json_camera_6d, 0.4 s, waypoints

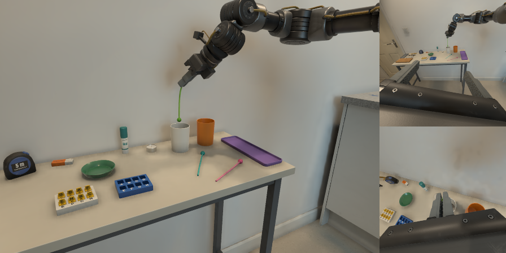R -23 -148 807, -64 50 58, 54 -26 80, 4. L 411 -24 72, -57 -8 82, 80 18 58, 110. Camera 356, 1 -95 -31
{"right": {"position": [-0.023, -0.148, 0.807], "rotation": [-0.554, -0.826, 0.103, 0.535, -0.258, 0.805], "gripper": 0.004}, "left": {"position": [0.411, -0.024, 0.072], "rotation": [0.194, -0.980, 0.040, 0.798, 0.181, 0.575], "gripper": 0.110}}

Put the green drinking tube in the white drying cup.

{"right": {"position": [-0.028, -0.097, 0.823], "rotation": [-0.554, -0.826, 0.103, 0.535, -0.258, 0.804], "gripper": 0.000}, "left": {"position": [0.411, -0.024, 0.072], "rotation": [0.194, -0.980, 0.040, 0.798, 0.181, 0.575], "gripper": 0.110}}
